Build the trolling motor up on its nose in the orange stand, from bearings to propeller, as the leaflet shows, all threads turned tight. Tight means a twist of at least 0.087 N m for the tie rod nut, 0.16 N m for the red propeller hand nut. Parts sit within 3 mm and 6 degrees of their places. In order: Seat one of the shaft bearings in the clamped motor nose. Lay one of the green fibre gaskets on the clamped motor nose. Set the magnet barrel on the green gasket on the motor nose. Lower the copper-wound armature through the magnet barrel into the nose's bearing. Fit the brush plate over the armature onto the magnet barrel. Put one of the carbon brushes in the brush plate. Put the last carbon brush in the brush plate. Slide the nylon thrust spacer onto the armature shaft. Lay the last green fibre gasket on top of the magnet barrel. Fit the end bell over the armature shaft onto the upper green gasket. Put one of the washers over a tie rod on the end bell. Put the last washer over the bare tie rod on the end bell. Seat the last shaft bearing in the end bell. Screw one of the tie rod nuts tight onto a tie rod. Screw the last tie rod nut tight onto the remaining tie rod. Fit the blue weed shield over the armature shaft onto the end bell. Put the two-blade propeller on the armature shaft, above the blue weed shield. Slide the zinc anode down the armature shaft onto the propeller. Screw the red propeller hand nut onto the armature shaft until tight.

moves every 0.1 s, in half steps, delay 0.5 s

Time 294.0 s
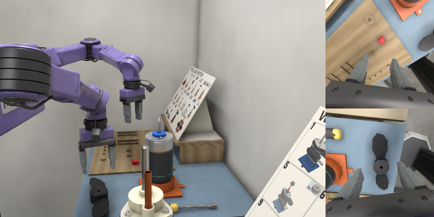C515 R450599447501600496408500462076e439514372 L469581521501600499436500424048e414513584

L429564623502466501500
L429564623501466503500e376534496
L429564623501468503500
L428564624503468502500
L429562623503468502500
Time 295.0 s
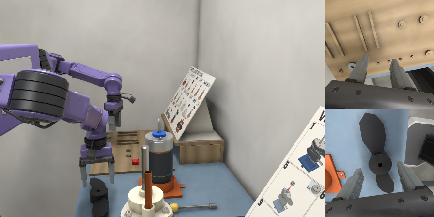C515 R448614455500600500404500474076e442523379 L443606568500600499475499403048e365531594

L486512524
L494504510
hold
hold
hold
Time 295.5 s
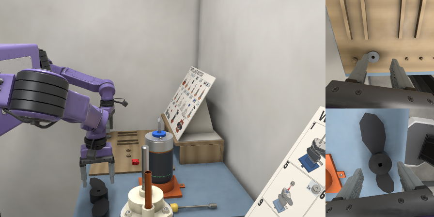C515 R448614455500600500404500474076e442523379 L430617589500600500495500400048e351534590

hold
R500512500
R500524500
R498540499
R498548499
R498550499
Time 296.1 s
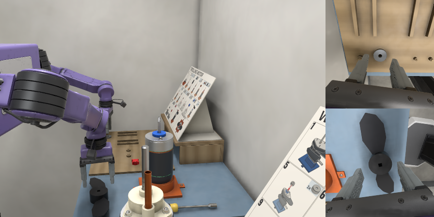C515 R448614455500600500404500474076e442523379 L429618592500600500496500400048e350534590

R499544497500498500500e500532509
R498530499
hold
R500506500500500500500
hold
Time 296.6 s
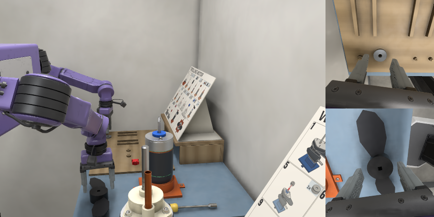C515 R448620455500600500404500474076e442526380 L429618592500600500496500400048e350534590

R500500500
R500500500500500500460
R500500500500500500460
R500500500500500500460
R500500500500500500490
R500500500500500500490
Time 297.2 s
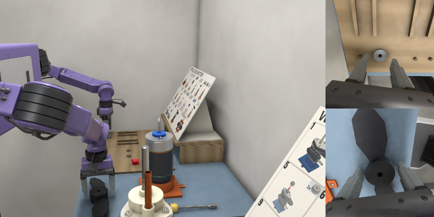C515 R448625455500600500404500473076e442530381 L429618592500600500496500400048e350533590

R500500500500500500490
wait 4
R500486500
R502468501
R515438506500502500500e501462494
R532412513500504500500e502454497
R547394519500506500500e502444505
R555386524500506500500e501440510
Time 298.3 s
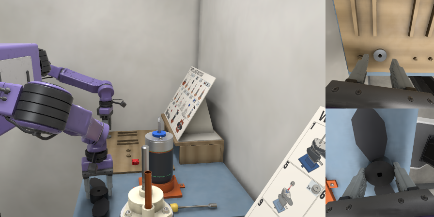C515 R448624455500600500404500473059e442530381 L429618592500600500496500400048e350533590

R560382527500506500500e500440512
R562380528500506500500e499440518
R562380528500506500500e499444522
R562380528500506500500e499448527
R562382528500506500500
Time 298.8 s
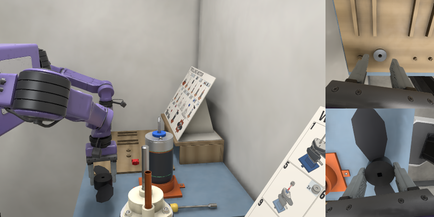C515 R452611457500600500403500475059e442523380 L429618592500600500496500400048e350534590

R562380528500508500500
R562380528
R563382526500506500500e494452543
R561384525501506498500e496462544
R557392525501506498500
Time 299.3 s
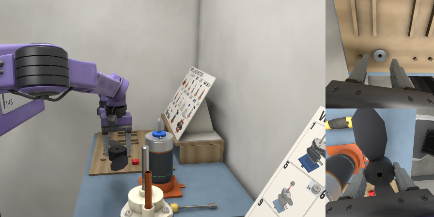C515 R466585463500600500402500479059e442510385 L429618592500600500496500400048e350534590

R546412521501506498500
R533436514
R520462509
R511478504
hold
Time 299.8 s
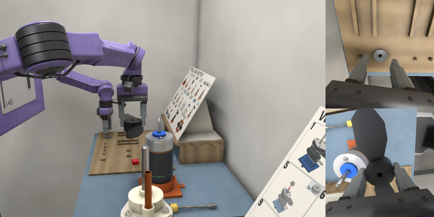C515 R478563468500600500401500484059e441501392 L429618592500600500496500400048e350534590

hold
hold
hold
R512502502
R529502505
